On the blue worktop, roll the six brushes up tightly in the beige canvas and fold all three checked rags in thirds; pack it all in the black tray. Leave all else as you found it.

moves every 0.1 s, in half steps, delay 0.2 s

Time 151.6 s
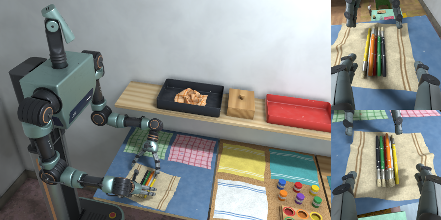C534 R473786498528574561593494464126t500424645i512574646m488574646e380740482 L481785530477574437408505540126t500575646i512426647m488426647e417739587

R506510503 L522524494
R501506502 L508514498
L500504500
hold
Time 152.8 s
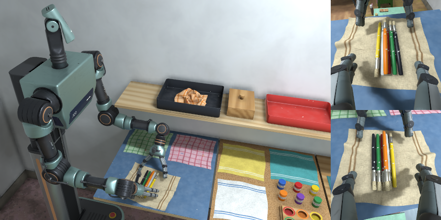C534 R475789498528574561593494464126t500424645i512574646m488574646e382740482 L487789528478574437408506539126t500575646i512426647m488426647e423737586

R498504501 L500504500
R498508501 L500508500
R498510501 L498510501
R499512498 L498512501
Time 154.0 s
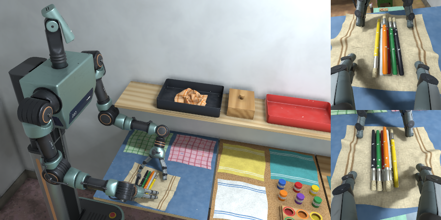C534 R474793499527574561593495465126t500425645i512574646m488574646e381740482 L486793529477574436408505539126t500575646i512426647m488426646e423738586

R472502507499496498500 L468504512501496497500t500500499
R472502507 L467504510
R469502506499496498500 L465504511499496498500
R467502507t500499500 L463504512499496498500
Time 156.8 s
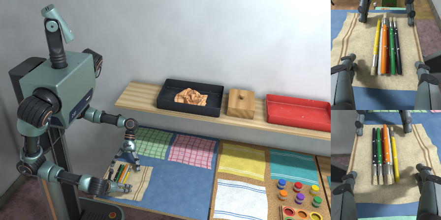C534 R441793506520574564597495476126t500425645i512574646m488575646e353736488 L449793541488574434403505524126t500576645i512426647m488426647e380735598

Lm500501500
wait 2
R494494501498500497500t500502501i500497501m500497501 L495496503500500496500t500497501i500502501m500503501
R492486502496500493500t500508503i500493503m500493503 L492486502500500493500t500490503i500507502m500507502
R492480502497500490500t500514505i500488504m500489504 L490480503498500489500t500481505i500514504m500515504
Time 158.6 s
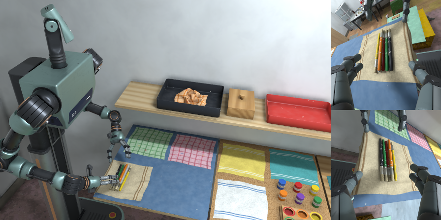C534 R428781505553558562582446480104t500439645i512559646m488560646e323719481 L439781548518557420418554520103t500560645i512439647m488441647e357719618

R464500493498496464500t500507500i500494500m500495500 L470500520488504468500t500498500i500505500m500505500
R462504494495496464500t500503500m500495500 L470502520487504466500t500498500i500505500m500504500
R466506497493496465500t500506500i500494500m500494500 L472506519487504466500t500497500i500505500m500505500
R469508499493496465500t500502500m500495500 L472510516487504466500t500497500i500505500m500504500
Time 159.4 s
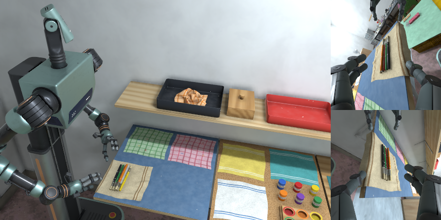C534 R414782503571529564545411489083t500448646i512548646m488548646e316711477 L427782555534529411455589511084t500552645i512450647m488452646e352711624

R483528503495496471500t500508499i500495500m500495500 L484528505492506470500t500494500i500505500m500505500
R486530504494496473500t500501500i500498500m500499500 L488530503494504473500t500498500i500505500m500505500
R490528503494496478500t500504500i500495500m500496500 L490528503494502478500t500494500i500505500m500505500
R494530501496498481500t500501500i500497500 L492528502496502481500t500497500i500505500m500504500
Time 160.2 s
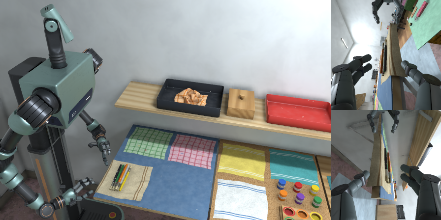C534 R408794505575506566510401497065t500457646i512539646m488540646e327722479 L421794557536506407489599502063t500542645i512461647m488462646e361722618

R503522501498498492500t500505500 L502522499498500492500t500498500i500501500m500501500
R503514501t500505500 L503514498t500492499i500506499m500506499
Rt500504500i500496500m500496500 Lt500498500i500501500m500501500
R500500500500500500500t500502500i500499500m500499500 Lt500494499i500505499m500505499
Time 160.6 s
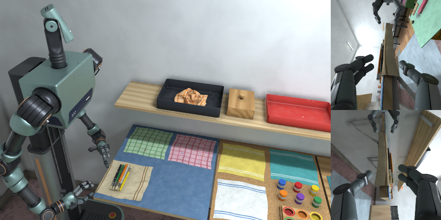C534 R408799505575502566503400499055t500463646i512535646m488535646e333726479 L421799557537501407497600500055t500537645i512465647m488465646e366726615

Lt500501501i500498501m500498501
Rm500501500
hold
R501500497 Lt500501500i500499500m500499500
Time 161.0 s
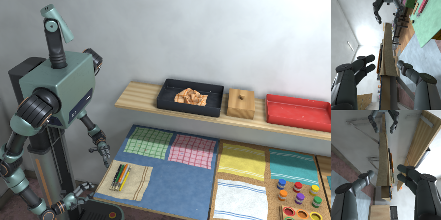C534 R408799505575502566503400499051t500465646i512533646m488533646e333726479 L421799557536502407497600500051t500534646i512466647m488467647e366726615

R502500496 L503500501
hold
L502500499
hold
hold
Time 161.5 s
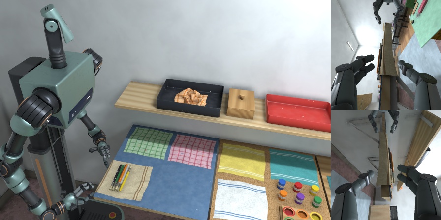C534 R408799504575502566503400499051t500465646i512534646m488534646e333726479 L421799557536502407496600500052t500535646i512466647m488466647e366726615

R510504497500496500500 L509506499500504500500
R520506491500492500500 L519512501500508500500
R528504488500492500500 L528510500500510500500
R531500489501492502500 L531504498500510500500
R527494491501492502500 L529494497500508500500
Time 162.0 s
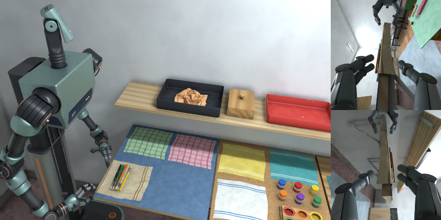C534 R412800503572502569503400500051t500465646i512534646m488534646e336728477 L424801557532501405497600500052t500535646i512466647m488466647e371729615

R524488493500494500500 L522486499500504500500
R514484496 L513480499
R505482497 L503478498t500499500i500501500m500501500
R496488500t500504499i500497500m500497500 L497484499t500495499i500504499m500503499
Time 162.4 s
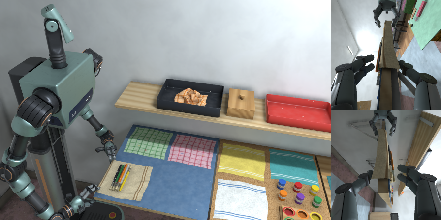C534 R417798502569502572504400499051t500465646i512534646m488534646e338729475 L429798556528502404497600501052t500535646i512466647m488466647e373729617

R492494502t500504500 L494490501t500496500i500504500m500503500
R490496503t500503500i500498500m500498500 L490492503t500494499i500504499m500504499
R490494503t500507499i500495499m500495499 L490490503t500488497i500509498m500510498
R489490504t500514497i500490498m500490498 L492488502t500479494i500515497m500515497
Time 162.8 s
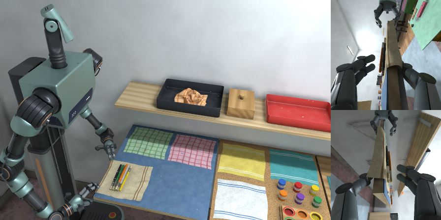C534 R415796502569502572504400499048t500467646i512531646m488532646e336728475 L428796556528502404497600501046t500532645i512470646m488469646e370727618

R490486503t500515496 L494486501t500477493i500516496m500516496
R494482501t500518495i500491498m500491498 L494486501t500478493i500514497m500514497
R497484499t500512497i500494499m500494499 L494484501t500479494m500508499
R497486499t500516496i500494499m500494499 L497492502500502500500t500486496i500506499m500506499
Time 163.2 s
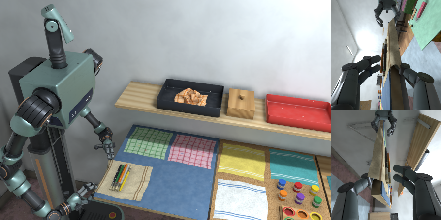C534 R413794502569503572504400500034t500471645i512522645m488522645e333726475 L426794557528502404497600501015t500518642i512486643m488485642e368726619

Rt500519495i500495499m500495499 L498496501t500514506i500490504m500490504
R498492501t500521494
Rt500522494i500497500m500497500
Lt500506502
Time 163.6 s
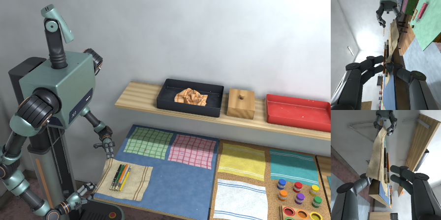C534 R413793502569503572504400500031t500468646i512516643m488516643e332725475 L426792557528502404497600501017t500517643i512483645m488483645e367725620

Ri500498500m500498500 Li500498501m500498501
Rt500523494m500498500
Ri500498500
L498500501
Rt500523493m500499499 L497500502
Rt500524493
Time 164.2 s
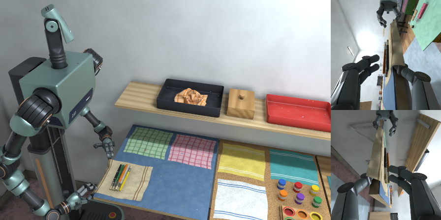C534 R413794502569503572504400500027t500469646i512513644m488513644e332725475 L426793557528502404497600501028t500523645i512478647m488478647e367725620

Rt500523494m500499500
hold
Rm500500501
R499494503t500521494i500501500m500501501
R498502504t500508499i500509503m500510503
R495508503t500509498
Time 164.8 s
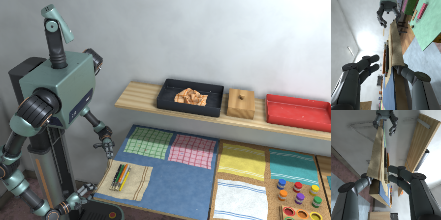C534 R413794502569503572504400500026t500470647i512513644m488513644e332726475 L426793557528502404497600501028t500523645i512478647m488478647e367725620

R495510503t500509498
R494510501m500503501
R494504501t500501500
R496498500t500498501i500501500
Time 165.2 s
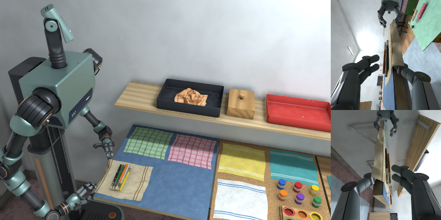C534 R412796503569502572503400499025t500479645i512521646m488522646e334727476 L425793557528502404497600501028t500523645i512478647m488478647e367725620

R498490501
R502486499
R503484498
R503486498
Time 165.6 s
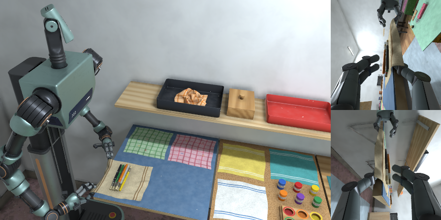C534 R411794503569502572504400499027t500478646i512522646m488522647e332726476 L425793557528502404497600501028t500523645i512478647m488478647e367725620

hold
R502498499
hold
hold
hold
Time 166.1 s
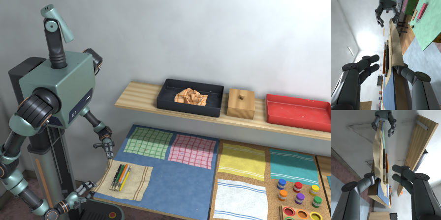C534 R412792503569502572504400499027t500477646i512522646m488522647e331725475 L425793557528502404497600501028t500523645i512478647m488478647e367725620

R500502500t500502500i500499500m500499500 L500502500t500499500i500502500m500501500
R500504500t500506498i500496499m500495499 L500504500t500494499i500505499m500505499
R503506501t500505500i500495500m500495500 L500504500t500495500i500505500m500505500
R503506501t500505500m500495500 L500504500t500496500i500505500m500505500
R502504499t500503501i500496501m500496501 L500504500t500496500i500504500m500504500
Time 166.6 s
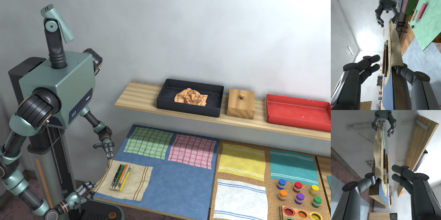C534 R412793503569502572504400499020t500482645i512519646m488519646e332725476 L425793557528502404497600501021t500519645i512481646m488481646e367725619

R500504500t500504500i500496500m500495500 L502504499t500496500i500505500m500505500
R500504500t500505500i500495500m500495500 L502504499t500496500i500505500m500505500
Rt500505500i500495500m500494500 L500502500t500496500i500505500m500505500
R502502499t500505500i500495500m500495500 L500502500t500496500i500505500m500505500
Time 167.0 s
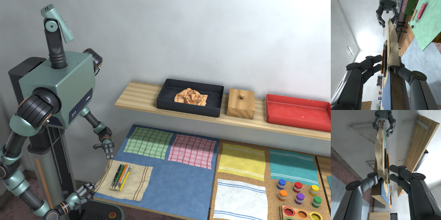C534 R412794503569502572504400499011t500486645i512514647m488514647e333726476 L425794557528502404497600501011t500515645i512486647m488486647e368726619

Rt500505500i500495500m500494500 L500502500t500496500i500505500m500505500
Rt500505500i500495500m500494500 Lt500496500i500505500m500505500
R500500500t500505500i500495500m500494500 Lt500496500i500505500m500505500
Rt500505500i500495500m500494500 Lt500496500i500505500m500505500
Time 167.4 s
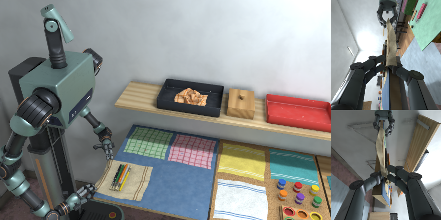C534 R412795503569502572504400499000t500492645i512509647m488507647e333726476 L425795557528502404497600501001t500510645i512492647m488492647e368726619

Rt500505500i500494500m500494500 Lt500496500i500505500m500505500
Rt500506499i500493499m500494499 Lt500496500i500505500m500506500
Rt500506497i500495498m500494497 Lt500495500
Rt500513493i500490495m500488494 Lt500498499i500503499m500503499
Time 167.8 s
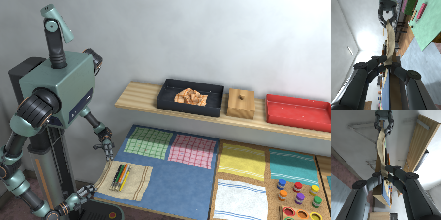C534 R412795503569502572504400499000t500493647i512506648m488505649e333726476 L425795557528502404497600501000t500508646i512495648m488495648e368726619

Rt500519490i500486493m500484492 Lt500490496i500509496m500509496
Rt500520490i500485493m500483492 Lt500484492i500514493m500514493
Lt500480490i500516492m500516492
Lt500481490
hold
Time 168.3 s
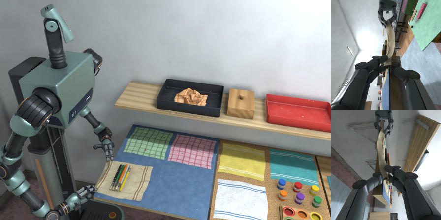C534 R412795503569502572504400499000t500495646i512505647m488504648e333726476 L425795557528502404497600501000t500507646i512498647m488496648e368726619

Rm500483492
hold
hold
hold
hold
hold
L502500499
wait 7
R500498500501500502500 L502498499501500502500
R503490501503500510500 L502490499503498510500
R504482500504502519500 L504482500505498520500
R506480499505502525500 L504478500505498525500
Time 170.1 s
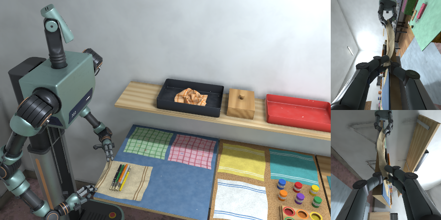C534 R412795503569502572505400499000t500495646i512505647m488504648e332725476 L425795557528502404495600501000t500507646i512499647m488496648e367725619

R508480498506502527500 L508480498506496527500
R510480497506502527500 L510480497508496526500
R511480496506504527500 L511480498506498527500
R512480497507504528500 L511480498507498528500
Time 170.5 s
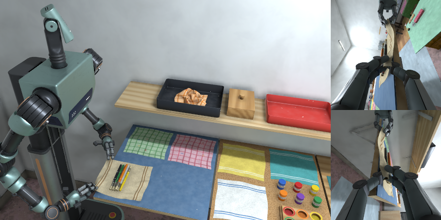C534 R413791502569512571523403495000t500495646i512505647m488504648e326721475 L427791557529512405477597505000t500507646i512499647m488496648e362720622

R512480497508502530500 L512480497508498530500
R514480496506502531500 L514480496508498530500
R516480495507502533500 L518480494509498532500
R519480496507502533500 L518480494508498534500
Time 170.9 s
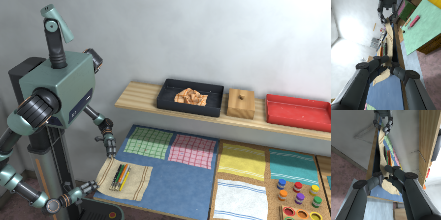C534 R416787502566523571543410489000t500495646i512505647m488504648e322717473 L429787556526524406457590511000t500507646i512499647m488496648e359717626

R520480495507502533500 L520480495508498534500
R523480496507502535500 L522480494508498534500
R525482495508502537500 L524482493510498533500
R527486494509502536500 L527486494511498535500
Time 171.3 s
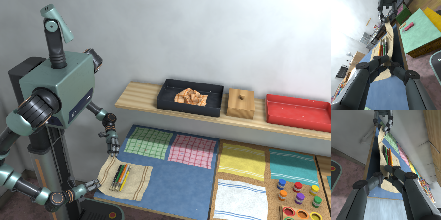C534 R420783501560536572563424485000t500495646i512505647m488504648e321716469 L433783555520536409436575516000t500507646i512499647m488496648e361716630

R527488494508502534500 L528488493511498535500
R527492494507502535500 L528492493510498533500
R528494493507502535500 L528496493510498533500
R530496492506502534500 L528496493510498533500
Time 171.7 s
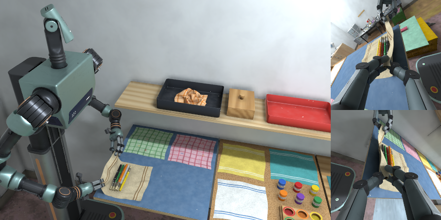C534 R425780500550546573581444480000t500495646i512505648m488504648e326719465 L438780554510547412419556520000t500506646i512499647m488496648e366719630

R533496493504502535500 L530496492510498533500
R533496493504500535500 L533498493512498532500
R531498494506500534500 L531498494512498532500
R530502492507500535500 L531500494510500533500
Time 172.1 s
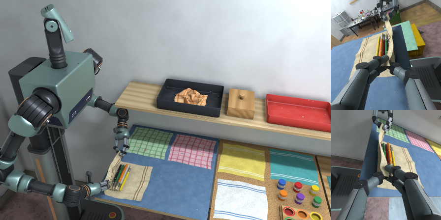C534 R431780498538555574592467477000t500495646i512505648m488503648e335726464 L444780552499555416408533523000t500506646i512499647m488496648e375726627

R528504493507500535500 L530502492510500533500
R528506493507500533500 L528508493510500533500
R528510493507500533500 L527510494510500533500
R527512494506500534500 L526512492509500532500
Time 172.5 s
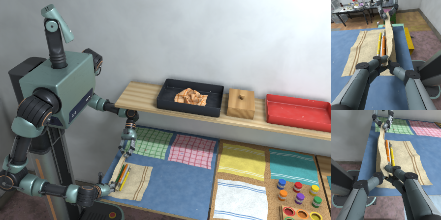C534 R437781496523559577597493477000t500495646i512505648m488503648e349733464 L450781551485559421403507524000t500506646i512499647m488496648e387733621

R525512495505500532500 L524512493509500532500
R521512497505500529500 L522512494510500529500
R519512496505500529500 L520512495509500527500
R518512494504500528500 L519512496508500526500
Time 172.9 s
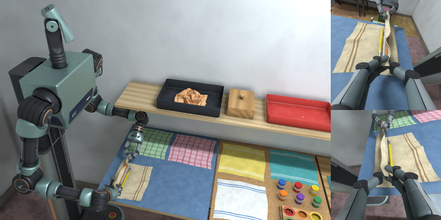C534 R443783495508559580596518477000t500496646i512505648m488503648e363737466 L456784550470559425405482523000t500506646i512499647m488497648e399737613

R516510495502500524500 L514510496509500523500
R509506499502500515500 L508506498506500515500
hold
hold
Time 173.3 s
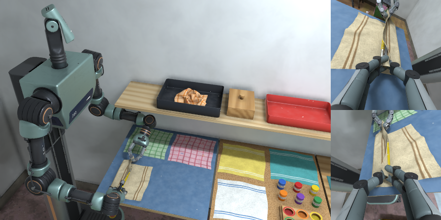C534 R447786494497557582590537478000t500496646i512506648m488503648e373739466 L459786549459557429410463522000t500506646i512499647m488497648e407739609

hold
hold
hold
R499500498
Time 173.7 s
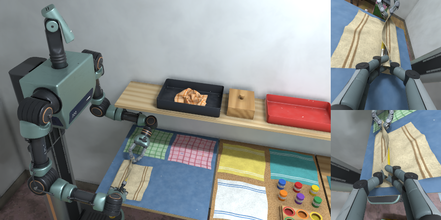C534 R446786494496557582590538478000t500496646i512506648m488503648e373739466 L459786549459557429410462522000t500506646i512499647m488497648e407739609

hold
hold
hold
hold
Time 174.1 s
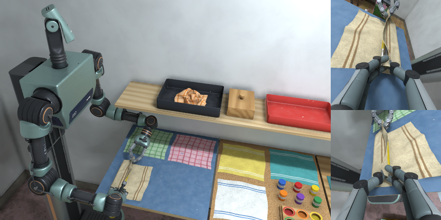C534 R446786494496557582590538478000t500496646i512506648m488503648e373739466 L460786549459557429410462522000t500506646i512499647m488497648e407739609

hold
R504506500504500514500 L506506499504500514500
R512512497507500528500 L512512497507500528500
R516512495508500530500 L516514495506500531500
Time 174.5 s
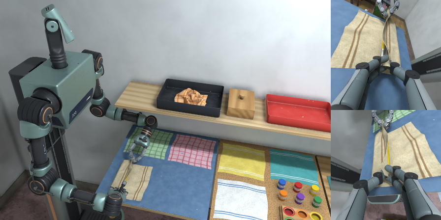C534 R446787494496557582589539478000t500496646i512506648m488503648e375739466 L460787549458557429410461521000t500506646i512499647m488497648e409739608

R512512497507500528500 L514512496506500527500
R506508499505500520500 L506508499507500519500
R504504500503500512500 L502504499503500512500t500483491
R500500500t500512493i500489494m500489494 L500500500501500506500t500488493i500508495m500510494
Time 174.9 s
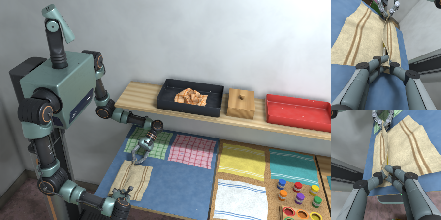C534 R449790494484550585579559481000t500496646i512506648m488503648e386738466 L463789548447550432421442519000t500506646i512499647m488497648e419738603

Rt500502497i500497497m500499497 Lt500497497i500499498m500501497
R497498499t500495499i500503498m500505498 Lt500504500i500493500m500495499
Rt500494500i500504499m500506499 Lt500505500i500492500m500494499
Rt500494500m500506499 Lt500506501i500492501m500495500
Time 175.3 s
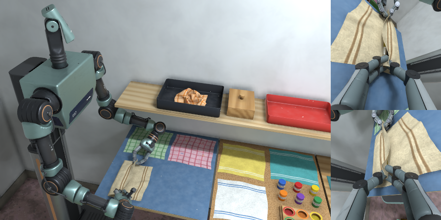C534 R450790493482549586577561481000t500495645i512506647m488504647e387738466 L463790548444548432424438519000t500506645i512498646m488495647e421738602

Rt500497500m500503500 Lt500503500i500496500m500497500
Rt500499500 Lt500501500i500499500
Rt500498500i500503500m500504501 L498498501t500502500i500498500m500496500
R498496501 L497496502m500495500
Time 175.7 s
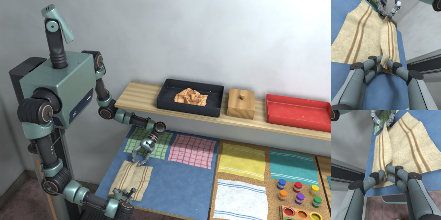C534 R450790493482549586577561481004t500489645i512510647m488509646e387738466 L463790548444548432424438519004t500511645i512490647m488491646e421738602

R496494500t500495500i500505500m500507501 L494496501t500504500i500496500m500493501
R494494501m500508501 L494494501t500504500i500496500m500492501
R494494501t500496500i500504500m500505500 Lt500504500i500495500m500492501
R498494501t500496500i500504500m500506500 L498494501499500498500t500504500i500495500m500491500
R503494498498498497500t500496500i500504500m500506500 L503494501500500496500t500504500i500496500m500492500
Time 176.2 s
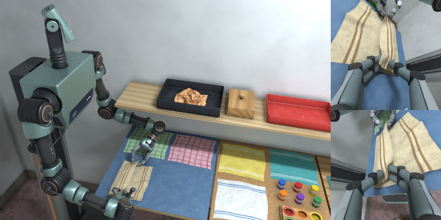C534 R449789493482549586577561481014t500484645i512514647m488516647e386738466 L462789548445548432423438519013t500515645i512486647m488484647e420738603

R508494498496498493500t500495500i500505500 L507494500500502493500t500505500i500495500m500492500
R508494498497500490500t500496500i500505500 L509494499499502491500t500505500i500495500m500493500
R507492496497500490500t500495500i500505500m500503500 L509492499498502489500t500505500i500495500
R505490497496498489500t500496500i500504500m500503500 L504492500496500486500t500505500i500495500m500499500
